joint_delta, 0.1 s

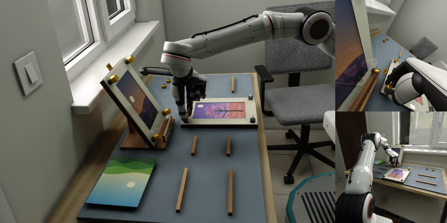R joints -16 45 53 -73 119 75, 728 65 70, 1 2 -100, -15 -99 -2, 12, tips 22 49 177, 35 81 179, 9 83 178, -14 60 80, -31 59 73. Torso joints 327. Base. Camera 647 1109 632, 12 -88 -47, -99 -8 -10

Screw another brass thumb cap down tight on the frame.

R507575373417672454488t501515495i498491497m500493497r500500500l501500500 B500500500
